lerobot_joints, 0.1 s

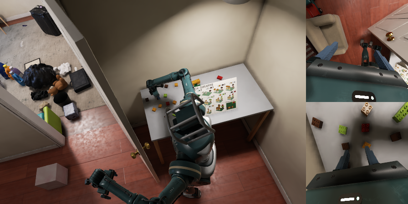R joints 76 76 -94 88 -97 84 -19, 385 -507 122, -19 -12 -98, -53 85 0, 47. L joints -22 133 35 84 129 -99 19, 432 367 491, 0 0 -100, 0 -100 0, 110. Torso joints 427. Base. Camera -1 508 1625, 23 -52 -82, -97 -20 -14
{"right_j1.pos": 75.7, "right_j2.pos": 76.0, "right_j3.pos": -93.8, "right_j4.pos": 88.0, "right_j5.pos": -97.2, "right_j6.pos": 84.3, "right_j7.pos": -18.6, "right_grip.pos": 43, "left_j1.pos": -21.9, "left_j2.pos": 133.2, "left_j3.pos": 35.3, "left_j4.pos": 84.0, "left_j5.pos": 129.0, "left_j6.pos": -98.8, "left_j7.pos": 18.8, "left_grip.pos": 100, "t1.pos": 427.3, "forward.pos": 0.0, "left.pos": 0.0, "turn_left.pos": 0.0}

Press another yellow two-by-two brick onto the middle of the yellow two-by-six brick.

{"right_j1.pos": 75.9, "right_j2.pos": 76.2, "right_j3.pos": -93.7, "right_j4.pos": 88.5, "right_j5.pos": -97.3, "right_j6.pos": 84.3, "right_j7.pos": -19.1, "right_grip.pos": 43, "left_j1.pos": -21.9, "left_j2.pos": 133.2, "left_j3.pos": 35.3, "left_j4.pos": 84.0, "left_j5.pos": 129.0, "left_j6.pos": -98.7, "left_j7.pos": 18.7, "left_grip.pos": 100, "t1.pos": 427.3, "forward.pos": 0.1, "left.pos": 0.1, "turn_left.pos": 0.0}
